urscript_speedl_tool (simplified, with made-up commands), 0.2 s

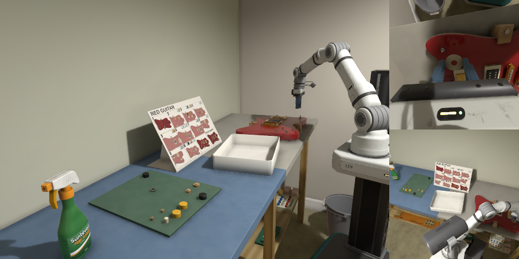R 683 361 1773, 0 100 0, -57 0 -82, 39. Base. Camera 501, -1 26 96, 100 5 0

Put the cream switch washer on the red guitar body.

speedl(in_tool([0.017, -0.084, 0.042, 0.00, 0.00, -0.05]), a=5)
rq_move(171)
set_base([0.000, 0.000, 0.00])
